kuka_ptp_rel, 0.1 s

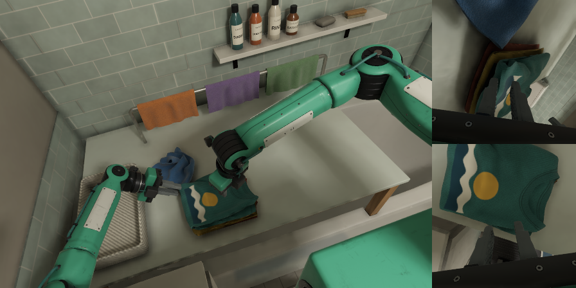R joints 97 -5 -102 94 -93 74 71, 471 184 174, 14 8 -99, 47 -88 -1, 30. L joints 53 60 -64 78 126 -76 -167, 587 347 86, -10 -77 -63, 20 -63 75, 19. Torso joints 697. Base. Camera 78 254 820, 66 -10 -74, -29 -95 -13

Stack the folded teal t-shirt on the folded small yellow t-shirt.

R: PTP_REL {A1 0.07, A2 1.43, A3 -0.04, A4 1.00, A5 0.45, A6 0.17, A7 -4.06}
L: PTP_REL {A1 0.90, A2 0.98, A3 -0.46, A4 2.30, A5 -2.00, A6 1.28, A7 3.67}
L: GRIP(21.9)
